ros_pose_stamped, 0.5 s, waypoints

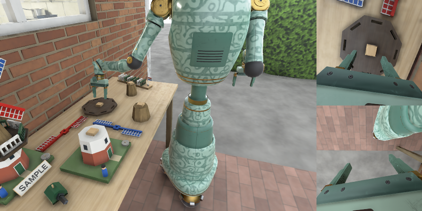R 133 -320 887, -1 0 -100, 0 100 0, 110. L 31 662 824, -24 5 -97, 21 98 -1, 72. Base. Camera -1036 196 1402, 86 5 -51, 6 -100 -1
right_pose: {position: {x: 0.1333, y: -0.3198, z: 0.8873}, orientation: {x: 0.001, y: -1.000, z: -0.002, w: 0.003}}
right_gripper: {position: 0.1100}
left_pose: {position: {x: 0.0310, y: 0.6622, z: 0.8244}, orientation: {x: -0.106, y: -0.986, z: -0.010, w: 0.125}}
left_gripper: {position: 0.0716}
base: {forward: 0.0000, left: 0.0000, turn_left: 0.000}

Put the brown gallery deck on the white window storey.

right_pose: {position: {x: 0.1332, y: -0.3199, z: 0.8873}, orientation: {x: 0.001, y: -1.000, z: -0.002, w: 0.003}}
left_pose: {position: {x: 0.0198, y: 0.6737, z: 0.7745}, orientation: {x: -0.090, y: -0.988, z: -0.011, w: 0.125}}
